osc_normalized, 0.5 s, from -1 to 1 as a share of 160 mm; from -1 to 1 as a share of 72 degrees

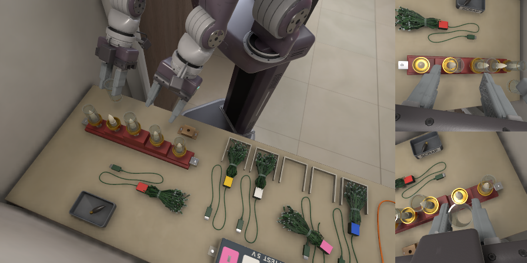R 493 109 204, 49 33 -81, 56 -83 0, 33. L 391 244 227, 51 8 -86, 56 -79 26, 60. Base. Camera 469 562 707, -25 -41 -88, -91 41 6

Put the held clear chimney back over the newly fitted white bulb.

[0.183, 0.185, -0.173, 0.011, -0.014, 0.011, 0.38, -0.007, 0.012, 0.006, 0.001, -0.002, 0.005, -0.27, 0.000, 0.000, 0.000]
